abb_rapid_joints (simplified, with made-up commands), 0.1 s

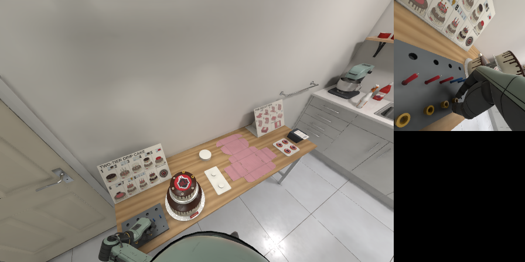R joints -82 6 74 -39 -95 80, 257 334 824, -3 -34 -94, 100 -7 0, 4, tips 19 39 149, 21 72 151, 8 53 90, -13 48 80. Torso joints 829. Base. Head 13 42. Camera 111 19 1816, 72 17 -67, 22 -97 0
MoveAbsJ [-81.6,5.7,74.5,-38.5,-95.3,80.1], v10, fine, tool0;
g_MoveTo 3.7;
Set_thumb [19.4,39.3,149.0];
Set_index [21.3,71.8,150.9];
Set_middle [7.7,52.5,89.5];
Set_ring [-13.3,48.4,79.6];
Set_torso [828.8];
Set_base [0.0,0.0,0.0];
Set_head [12.9,42.0];

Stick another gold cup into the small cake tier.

MoveAbsJ [-81.6,5.6,74.2,-38.5,-94.9,80.4], v30, fine, tool0;
g_MoveTo 0.2;
Set_thumb [20.4,43.3,148.0];
Set_index [22.3,65.8,148.9];
Set_middle [7.7,52.5,86.5];
Set_ring [-13.3,48.4,76.6];
Set_base [-0.1,0.0,0.0];
Set_head [12.8,42.1];
